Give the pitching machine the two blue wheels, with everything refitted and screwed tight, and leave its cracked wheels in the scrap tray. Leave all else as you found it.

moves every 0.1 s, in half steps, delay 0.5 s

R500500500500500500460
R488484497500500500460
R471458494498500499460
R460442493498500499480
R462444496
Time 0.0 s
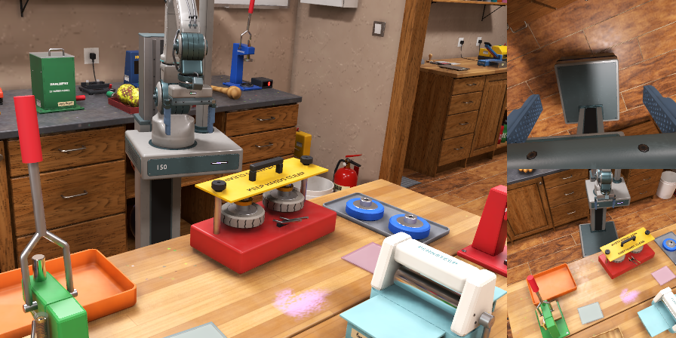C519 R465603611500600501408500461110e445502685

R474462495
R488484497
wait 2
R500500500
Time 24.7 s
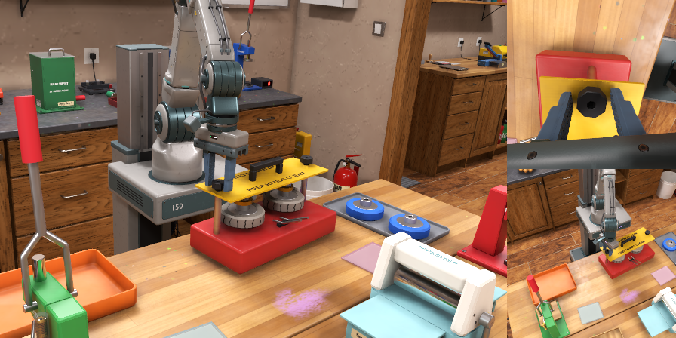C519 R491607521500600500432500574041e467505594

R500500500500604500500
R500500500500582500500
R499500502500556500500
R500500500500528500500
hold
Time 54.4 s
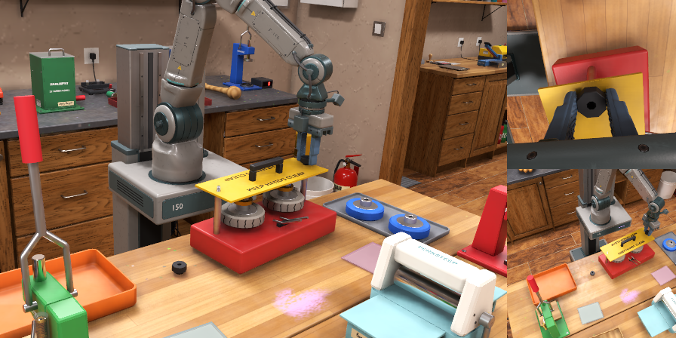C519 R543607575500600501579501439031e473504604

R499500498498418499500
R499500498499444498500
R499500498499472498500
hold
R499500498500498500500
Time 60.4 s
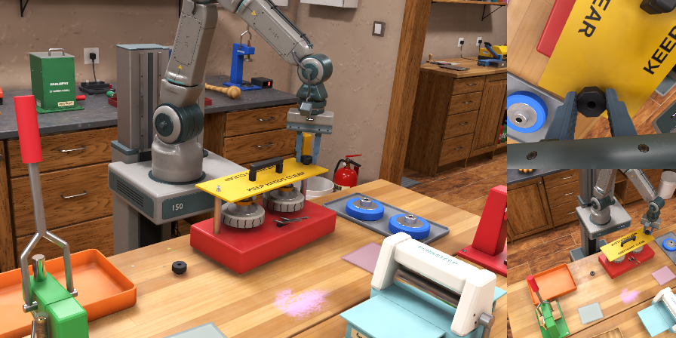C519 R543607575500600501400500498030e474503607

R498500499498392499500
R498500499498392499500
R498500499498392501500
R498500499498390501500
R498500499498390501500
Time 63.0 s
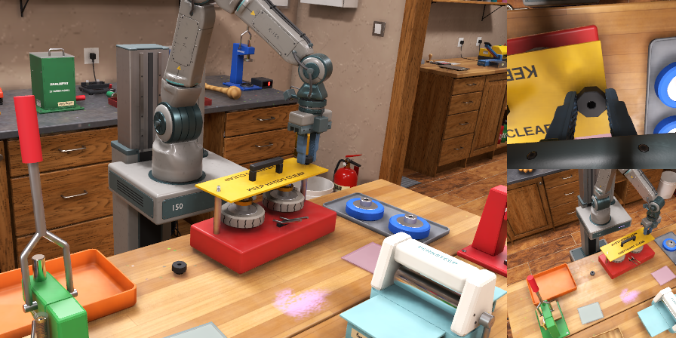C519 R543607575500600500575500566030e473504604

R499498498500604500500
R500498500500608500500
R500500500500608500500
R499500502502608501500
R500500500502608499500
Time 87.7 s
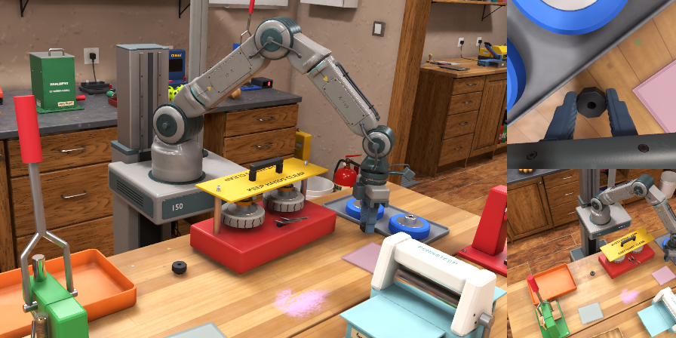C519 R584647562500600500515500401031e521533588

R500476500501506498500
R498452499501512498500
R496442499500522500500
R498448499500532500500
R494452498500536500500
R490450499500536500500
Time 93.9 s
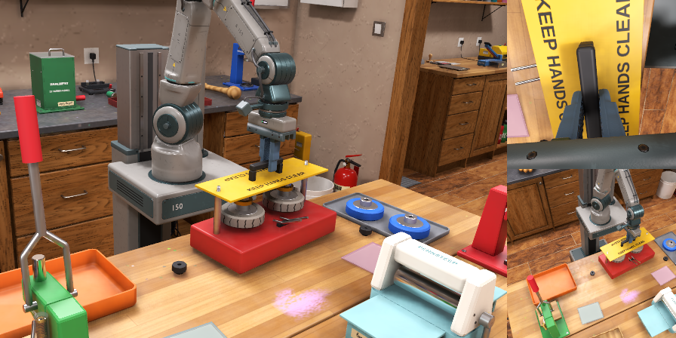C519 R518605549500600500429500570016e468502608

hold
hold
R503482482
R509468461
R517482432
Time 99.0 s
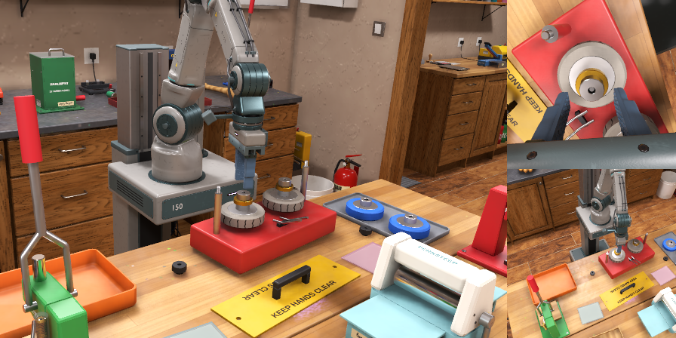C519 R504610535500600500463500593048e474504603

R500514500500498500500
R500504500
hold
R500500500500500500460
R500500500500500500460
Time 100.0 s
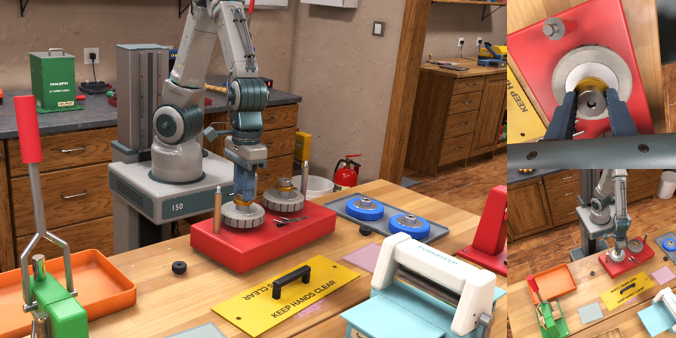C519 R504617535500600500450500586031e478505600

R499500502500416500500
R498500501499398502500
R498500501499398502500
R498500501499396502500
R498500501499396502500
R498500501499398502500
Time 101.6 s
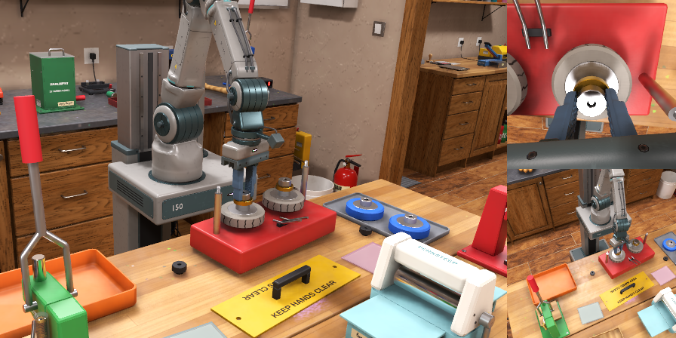C519 R504617535501600501452501412030e473505597

R496500499498398501500
R496500499498398501500e501498502
R496500499498398501500
R496500499498398501500
R496500499498402499500
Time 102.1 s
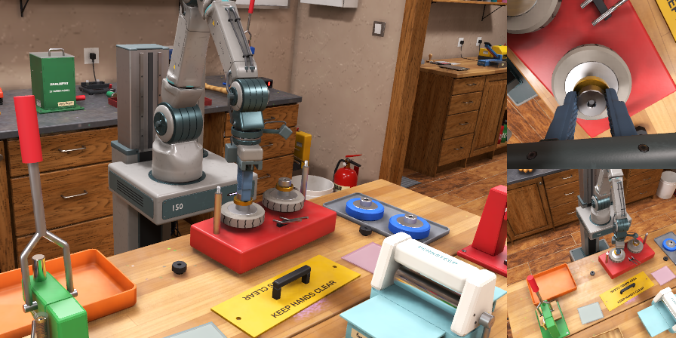C519 R504617536501600501543501410030e471505596

R496500499498420499500
R498500499498444499500
R498500499498472499500
hold
hold
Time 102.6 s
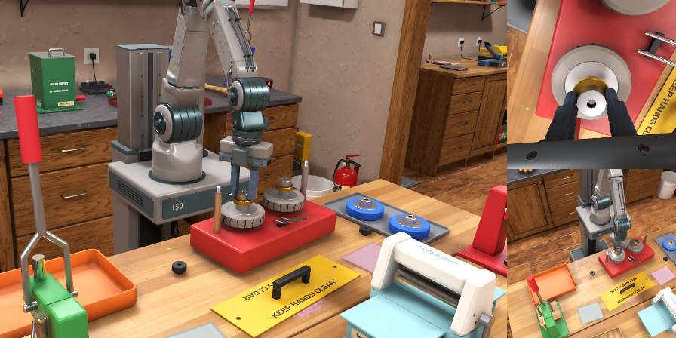C519 R504617536500600501599500483030e470505596

R498500499500500500511
hold
hold
hold
R500498500498508499500
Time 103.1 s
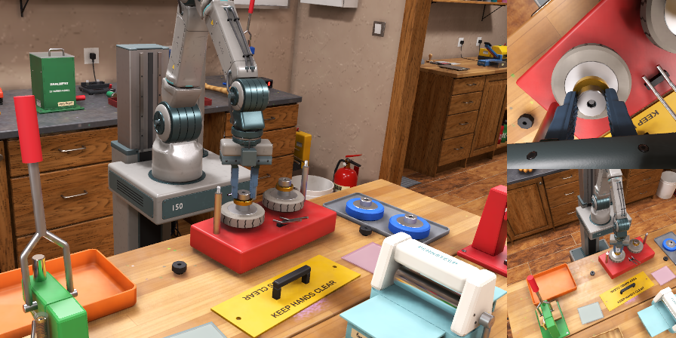C519 R504617536500600501598500518030e470505596

R500500500500546500500
R500500500500588500500
R501500498500606500500
R500500500500610500500
R500500500500612500500
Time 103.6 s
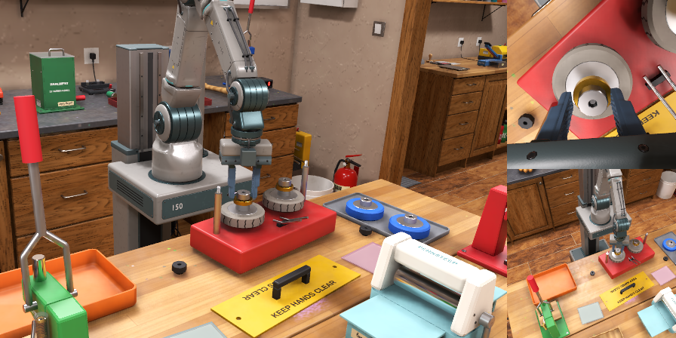C519 R504617536500600500599500517041e470505596

R500500500501612498500
R500500500501610498500
R498500499500610500500
R500500500500610500500
R502500501500610500500
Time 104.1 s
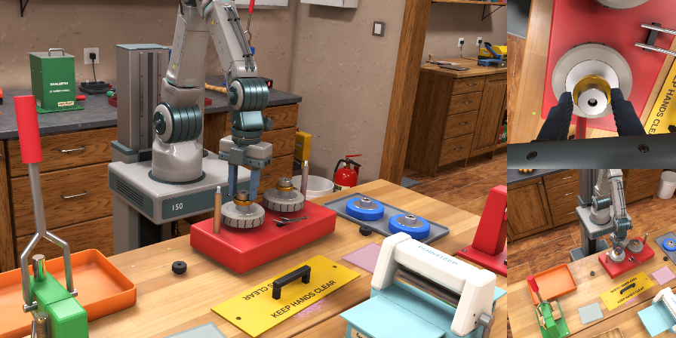C519 R504617536500600500578500437041e471505597

R500500500501612498500
R500500500501612498500
R500500500500610500500
R500500500502610501500
R500500500501610498500
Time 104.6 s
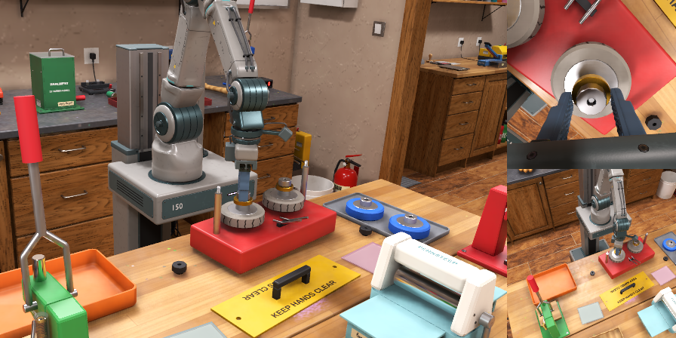C519 R504617535500600500485500401041e473505598

R498498499501610498500e512502509
R499498502500610500500
R502500501500610500500
R498500499500612500500
R498500499501612498500
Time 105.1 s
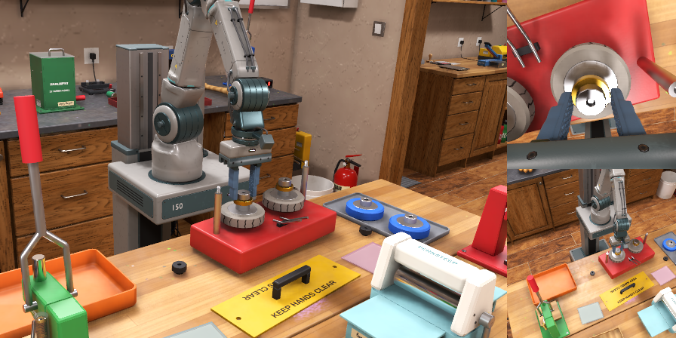C519 R504617535500600500407500464041e474505599

R500500500501610498500
R500502500500610500500
R500500500500610500500
R502500501500610500500
R500500500500610500500
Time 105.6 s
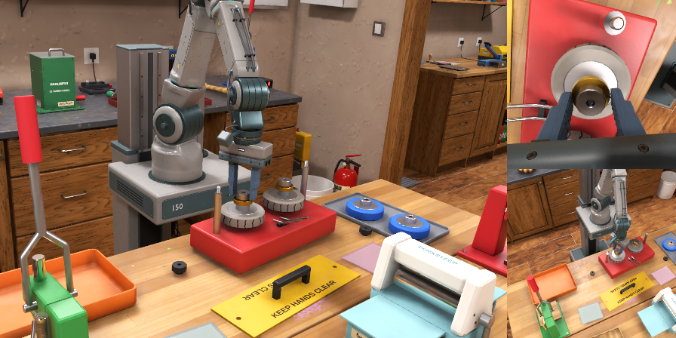C519 R504617536500600500422500562041e477505600

R500500500500606500500
R500500500500584500500
R500500500498556499500
R500500500498528499500
R500500500500510500500
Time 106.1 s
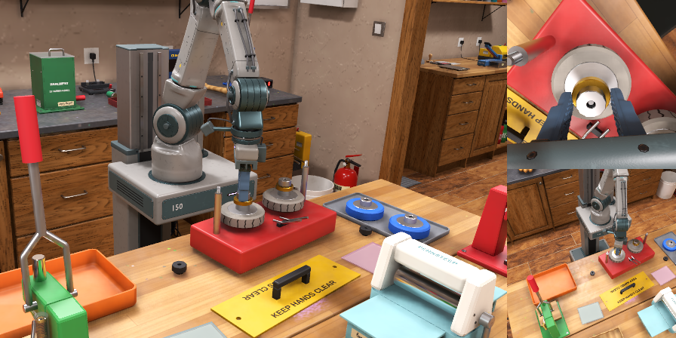C519 R504617536500600500514500599041e481506602

hold
R500500500500500500460
hold
hold
hold
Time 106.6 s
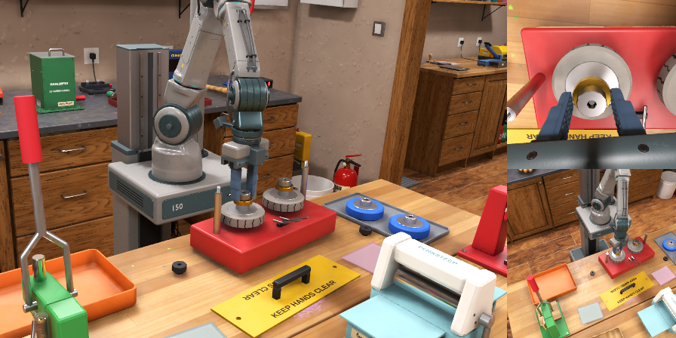C519 R504617536500600500565500576041e483506603

R498500499500492500500
R498498499500452500500
R498498499500412500500
R500498500500394500500
R500498500500390500500
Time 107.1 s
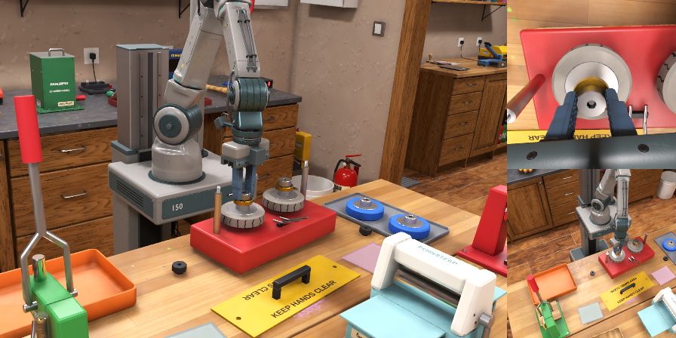C519 R504617536500600500566500575030e483506603

R500498500500388500500
R500498500499388502500
R499498502499390502500
R499498502499390502500
R499498502499388502500
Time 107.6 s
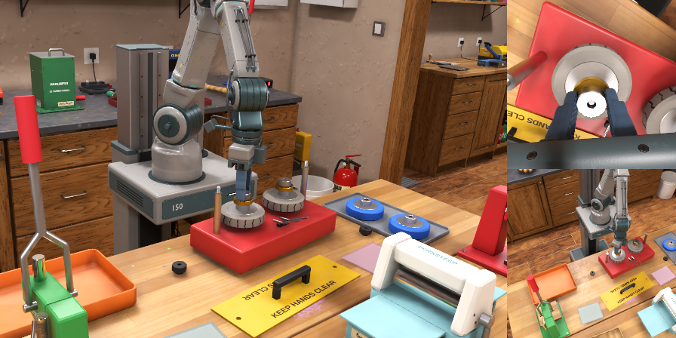C519 R504617535500600500506500600030e479506601

R499498502499388502500
R498498501499390502500
R497498503499390502500
R497498503499390502500
R497498503499388502500
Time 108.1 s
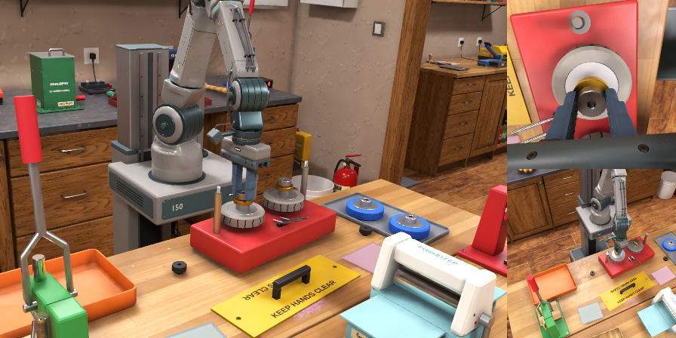C519 R504617535500600500417500556030e476505600

R497498503499388502500
R495498503499390502500
R495498503499390502500
R496498501499390502500
R496498501498390501500
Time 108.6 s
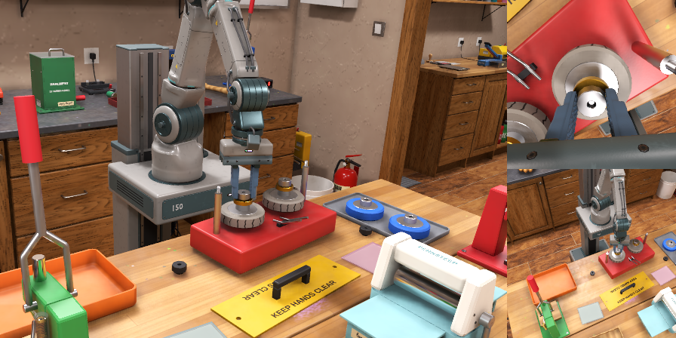C519 R504617535501600500410501456030e474505598

R496498501498388501500
R496498501498388501500
R496498501498390501500
R496498499498390501500
R496498499498390501500
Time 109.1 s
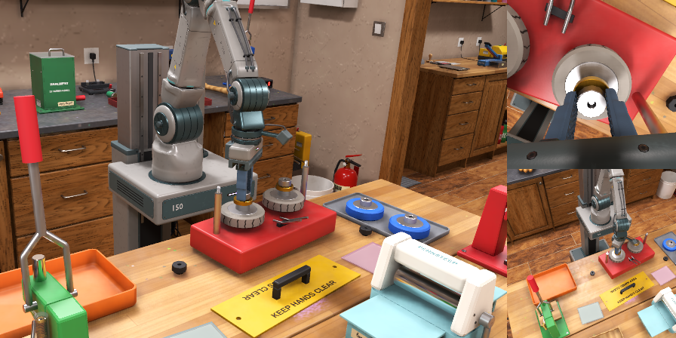C519 R504617535501600501493501400030e472505597

R496498499498390501500e499498504
R496498499498394499500
R496498499498416499500
R497498497498442499500
R497498497498470499500
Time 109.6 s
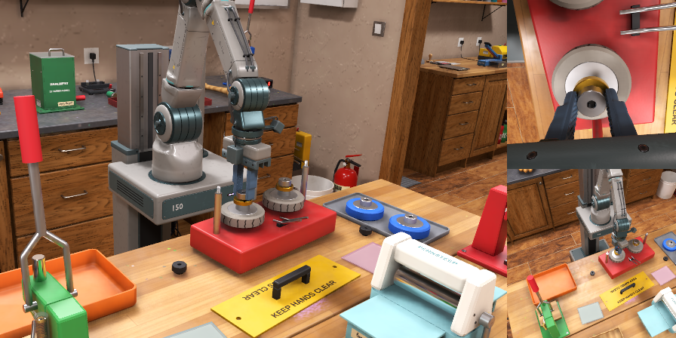C519 R504617536500600501583500444030e470505596

hold
hold
R498500499500500500500
hold
hold
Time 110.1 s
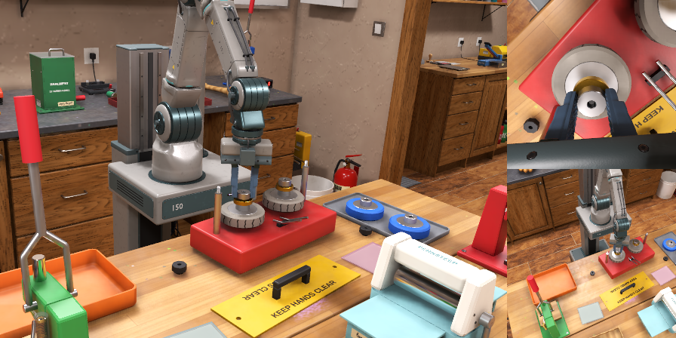C519 R504617536500600501599500517030e470505596

hold
R500500500500500500500
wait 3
R500500500500500500511
hold
hold
R498500499498532499500
R499500498498576499500
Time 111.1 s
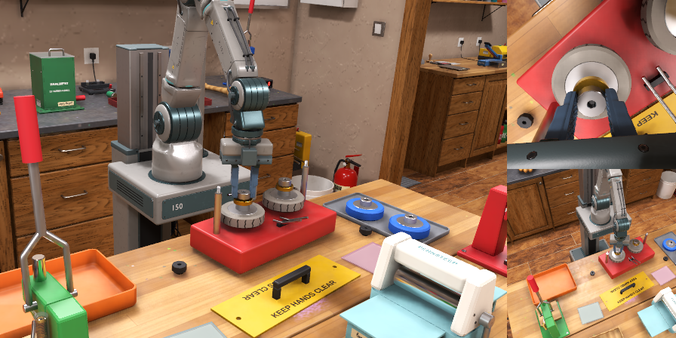C519 R504617536500600501598500519030e470505596

R498498499500602500500
R500498500500610500500
R500500500501612498500
R500500500501610498500
R500500500500610500500
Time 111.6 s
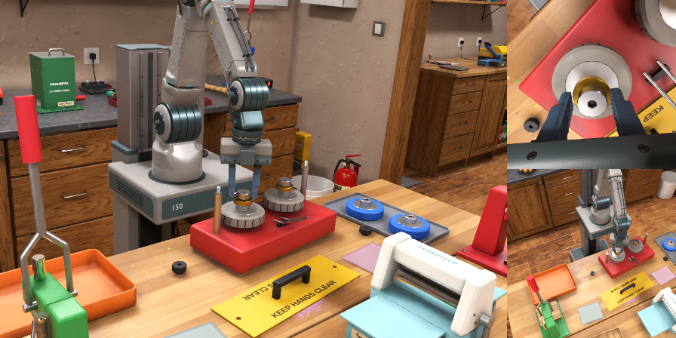C519 R504617536500600500600500492041e470505596

R500500500500610500500
R500500500500610500500
R500500500501612498500
R500500500501612498500
R500500500502610499500
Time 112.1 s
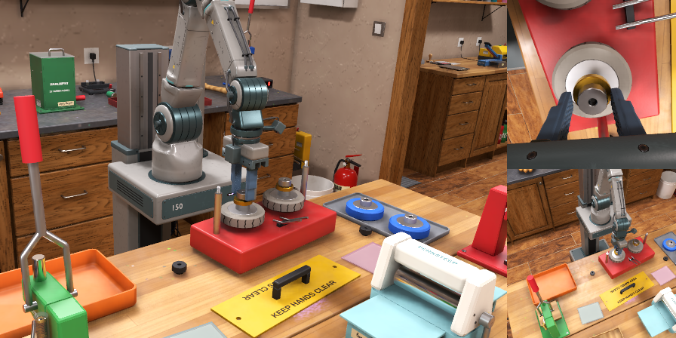C519 R504617536500600500544500410041e471505597

R500500500502610501500
R500500500500610500500
R500500500500610500500
R500500500501612498500
R500500500501612498500
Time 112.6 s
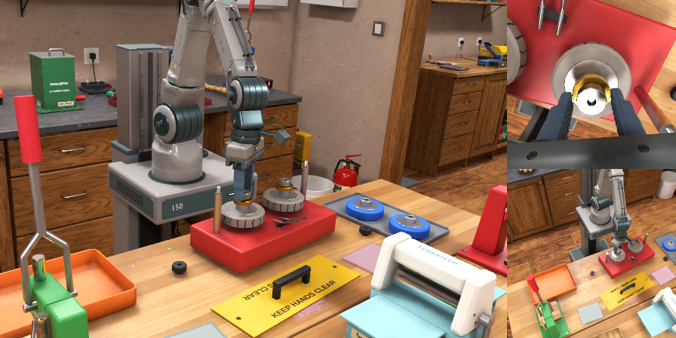C519 R504617536501600500444500417041e473505598

R500500500500610500500
R500500500500610500500e514502508
R500500500500610500500
R500500500501610498500
R498498499501610498500
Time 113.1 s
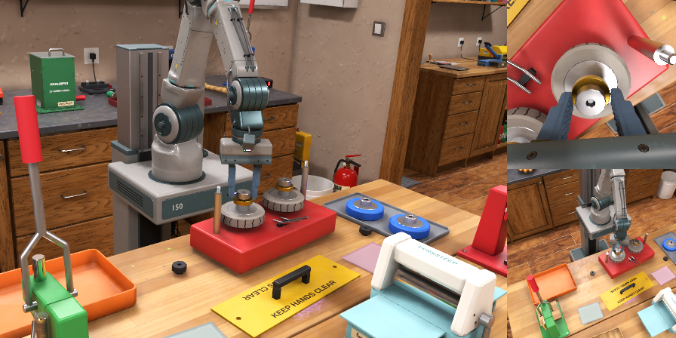C519 R504617536500600500400500507041e475505599

R500500500500612500500
R500500500500612500500
R500500500500610500500
R500500500500610500500
R500500500500594500500
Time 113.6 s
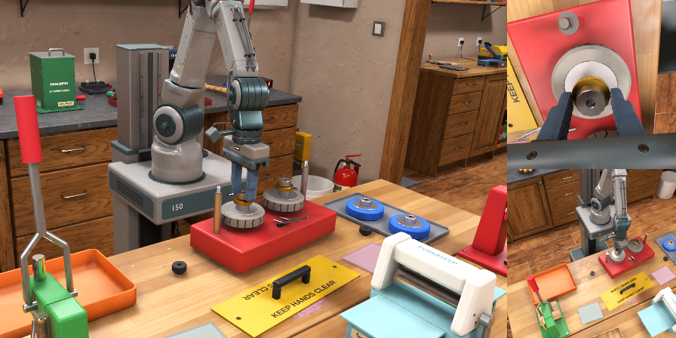C519 R504617535501600500455500589041e478505601

R500500500500568500500
R500500500500538500500
R500500500500514500500
hold
R500500500500500500460
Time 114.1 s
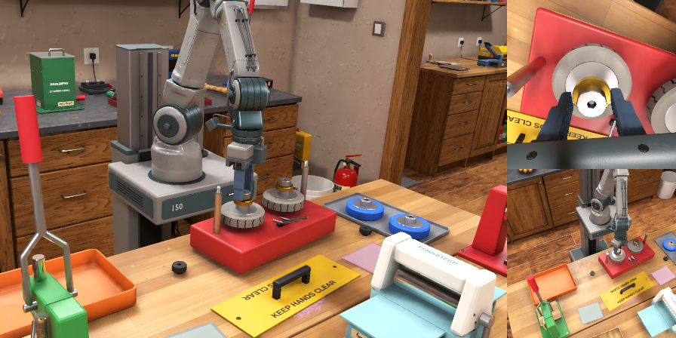C519 R504617536500600500551500586041e481506602

hold
hold
hold
hold
R498500499500470500500
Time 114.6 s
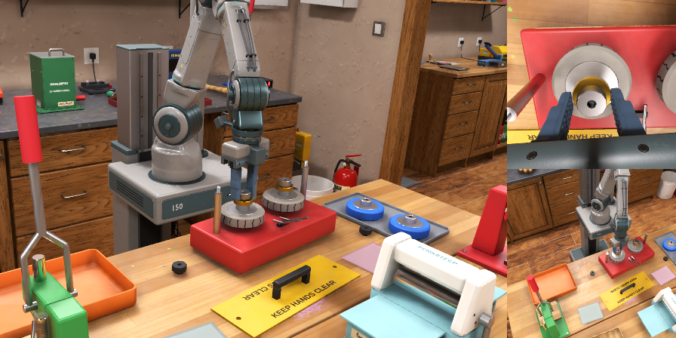C519 R504617536500600500565500576030e482506603

R498500499500426500500
R498500499500398500500
R500500500500390500500
R500500500500390500500
R500500500500390500500
R499500502500390500500
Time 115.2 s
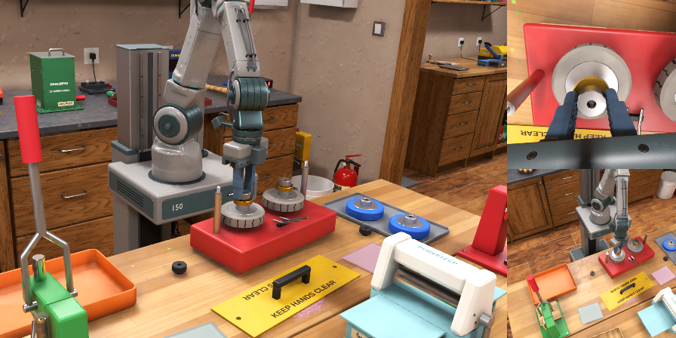C519 R504617536500600500544500590030e481506602

R499500502500390500500
R499500502500388500500
R499500502500388500500
R499500502498390499500
R498500501498390499500
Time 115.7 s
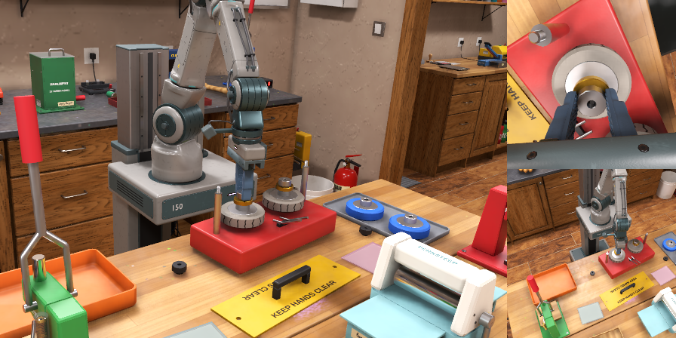C519 R504617535500600500445500583030e477505600

R498500501499388502500
R497500503499388502500
R497500503499390502500
R497500503499390502500
R497500503499390502500
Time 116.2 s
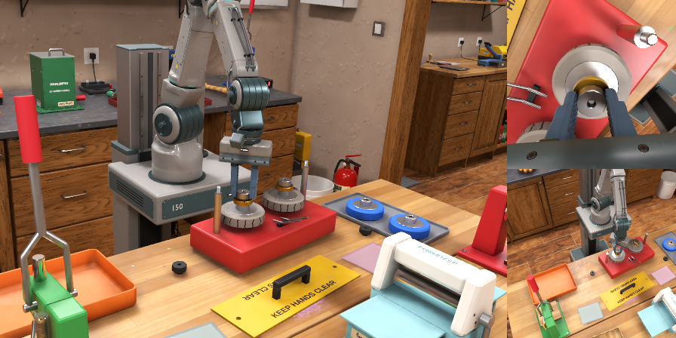C519 R504617535501600500400501494030e474505599

R496500501499390502500
R496500501499388502500
R496500501498388501500
R496500501498390501500
R496500501498390501500
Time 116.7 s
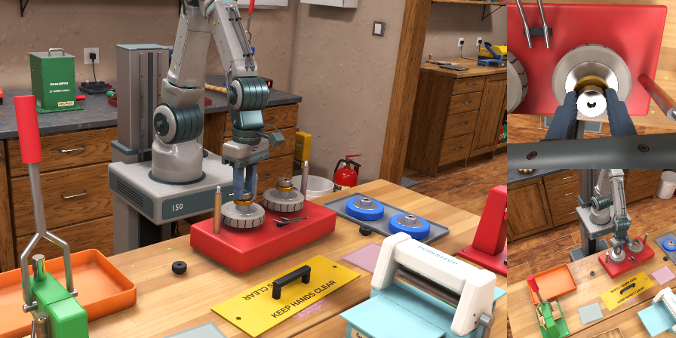C519 R504617535501600500455501411030e472505598

R496500499498390501500e501498502
R496500499498390501500
R496500499498390501500
R496500499498390499500
R496500499498406499500
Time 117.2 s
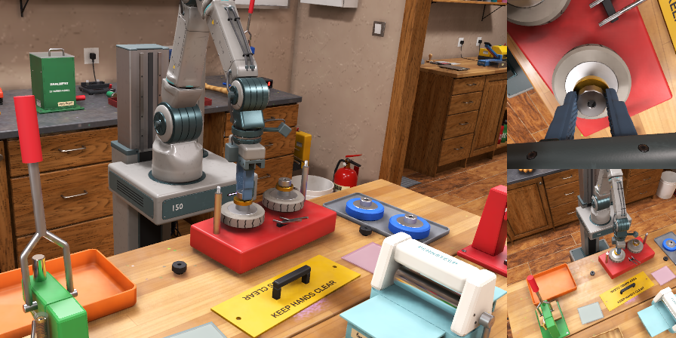C519 R504617536501600501555500416030e470505597

R498500499498432499500
R498500499498460499500
R498500499500484500500
hold
hold
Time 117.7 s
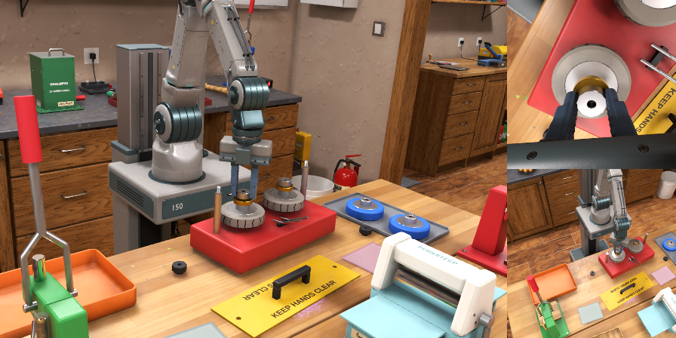C519 R504617536500600501600500500030e470505596

R498500499500500500511
hold
hold
hold
R500500500500512500500
R500500500500552500500
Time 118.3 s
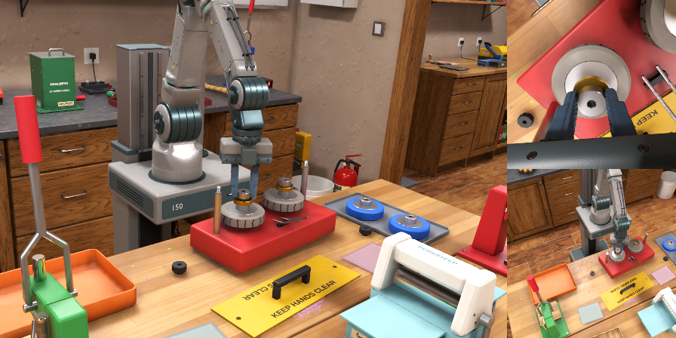C519 R504617536500600500598500518030e469505596

R500500500500592500500
R500500500500608500500
R500500500500610500500
R500500500500610500500
R500500500501610498500
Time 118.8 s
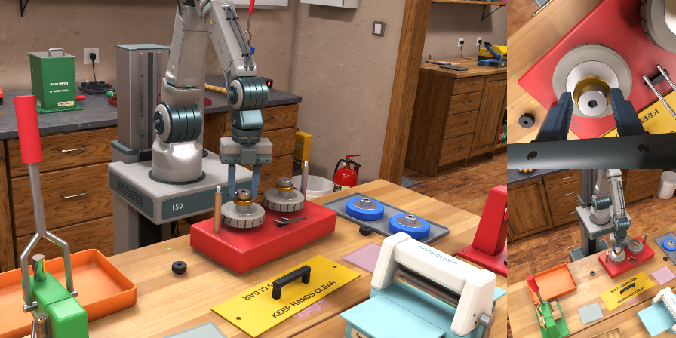C519 R504617536500600500599500510041e470505596

R500500500501612498500
R500500500500612500500
R500500500502610501500
R500500500500610500500
R500500500500610500500
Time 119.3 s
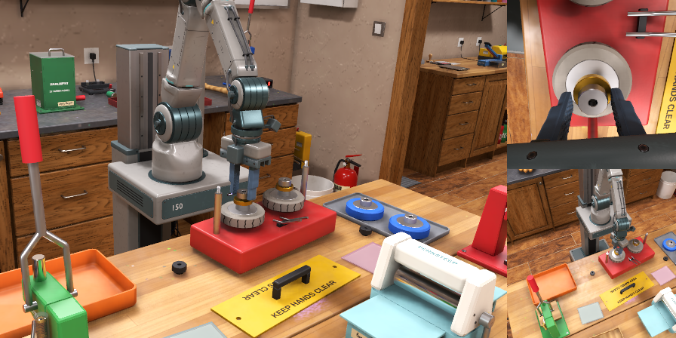C519 R504617536500600500562500421041e471505597

R500498500501610498500
R500500500501612498500
R500500500500612500500
R500500500500610500500
R500500500501610498500
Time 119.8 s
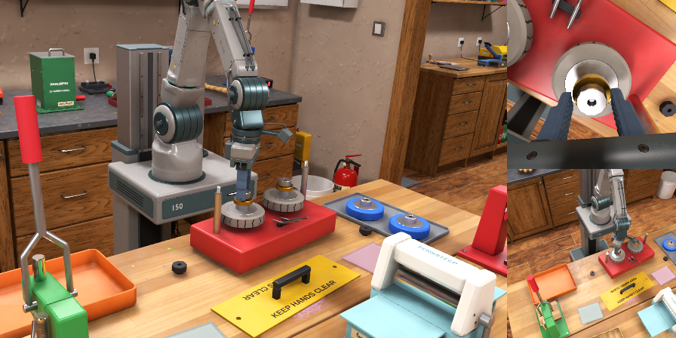C519 R504617536500600500463500407041e472505598

R498500499501610498500e512502508
R500500500500610500500
R502500501500610500500
R500500500501612498500
R498500499501612498500
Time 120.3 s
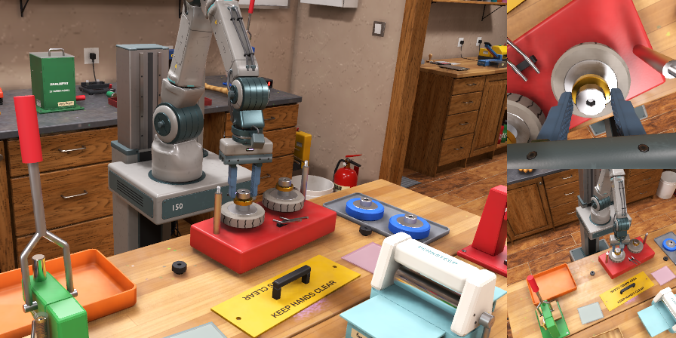C519 R504617536500600500401500486041e474505599

R500500500500610500500
R500500500500610500500
R500500500500610500500
R500500500500610500500
R500500500500604500500
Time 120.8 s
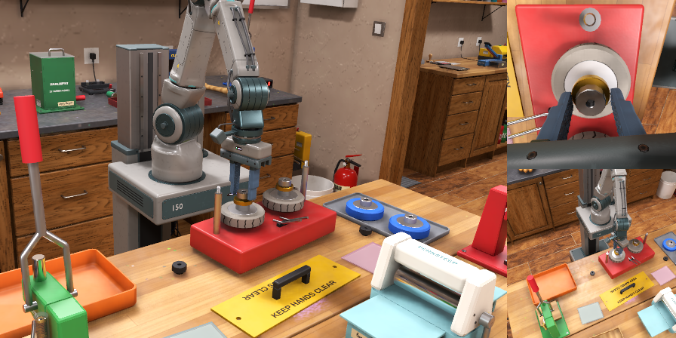C519 R504617536500600500438500579041e477505601

R500500500500582500500
R500500500500554500500
R500500500500526500500
hold
hold
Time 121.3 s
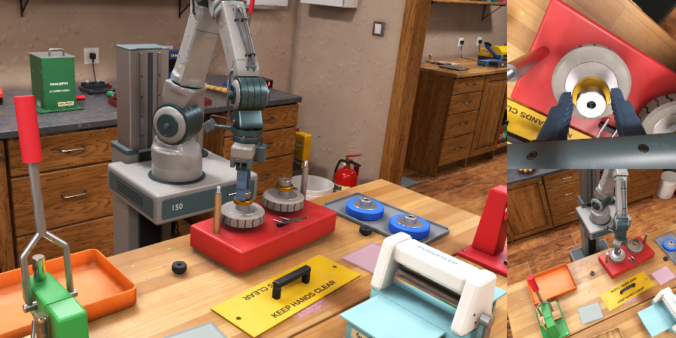C519 R504617536500600500536500593041e480506602

R500500500500500500460
hold
hold
hold
R500498500498488499500
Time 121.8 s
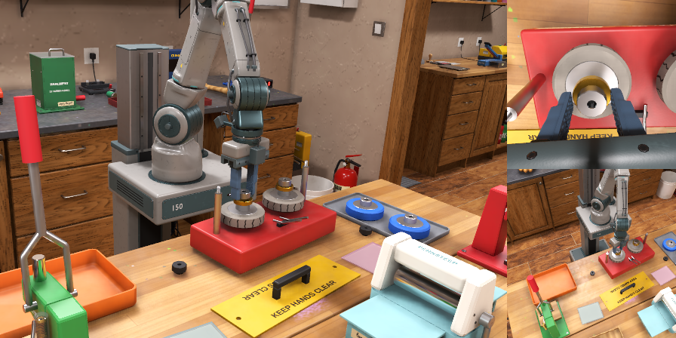C519 R504617536500600500565500576041e481506602

R500498500500448500500
R500498500500410500500
R500498500500392500500
R500498500500390500500
R500498500500390500500
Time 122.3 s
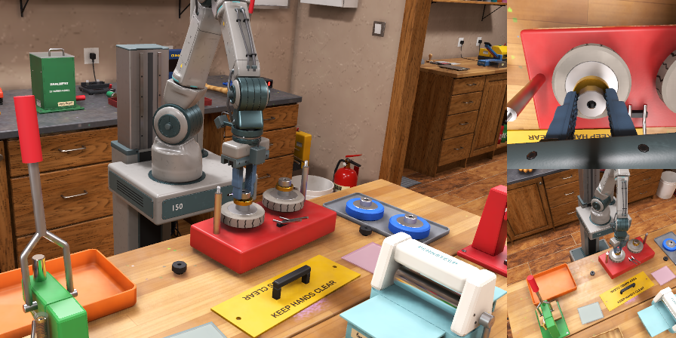C519 R504617536500600500565500576030e481506603

R500498500500388500500
R499498502500388500500
R499498502500390500500
R499498502500390500500
R499498502499388502500
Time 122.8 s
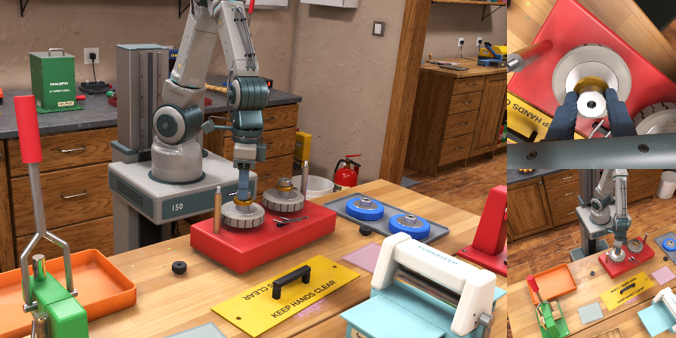C519 R504617535500600500483500599030e478505601

R499498502498388499500
R497498503500390500500
R497498503499390502500
R497498503499390502500
R497498503499390502500
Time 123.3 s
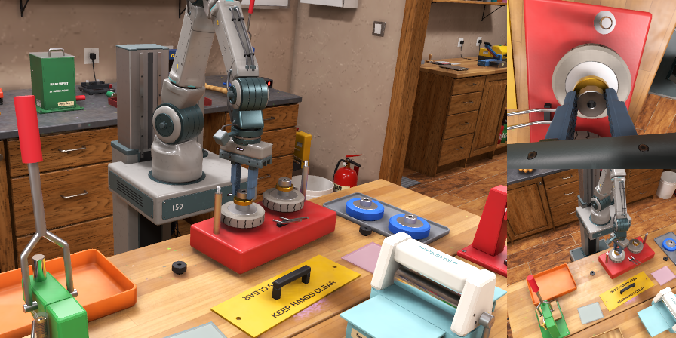C519 R504617535500600501406500535030e475505599

R497498503499390502500
R495498503499388502500
R496498501499388502500
R496498501498390501500
R496498501498390501500
